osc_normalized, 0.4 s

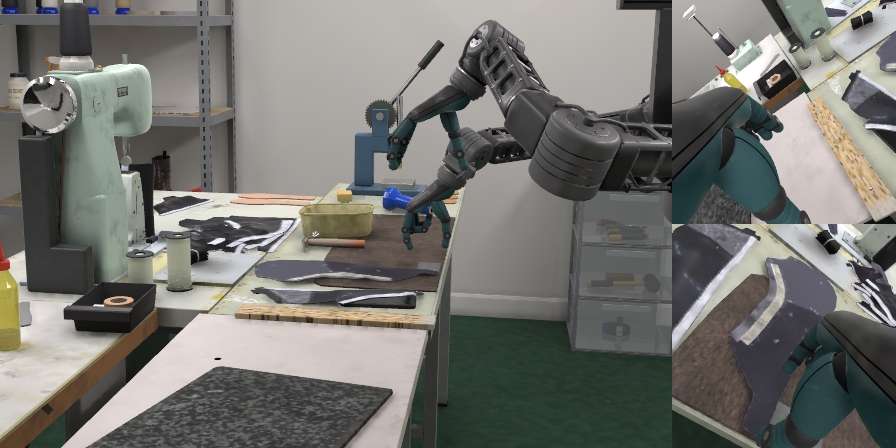R 532 -243 77, -10 0 -100, 100 0 -10, 40, tips 15 9 124, 15 84 125, 6 44 75, -10 40 66. L 503 139 309, 0 0 -100, -100 0 0, 96, tips 15 12 123, 21 -106 124, 4 -106 125, -13 -107 122. Base. Camera 380 1793 560, 17 -96 -21, -99 -17 1

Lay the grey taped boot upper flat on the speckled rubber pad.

[0.015, -0.006, -0.216, 0.000, 0.007, 0.001, 0.17, 0.000, 0.000, 0.000, 0.000, 0.000, 0.000, 0.000, 0.000, 0.000, 0.000, 0.000, 0.000, 0.000, 0.000, 0.000, 0.000, 0.000, 0.000, -1.00, 0.000, 0.000, 0.000, 0.000, 0.000, 0.000, 0.000, 0.000, 0.000, 0.000, 0.000, 0.000, 0.000, 0.000, 0.000]
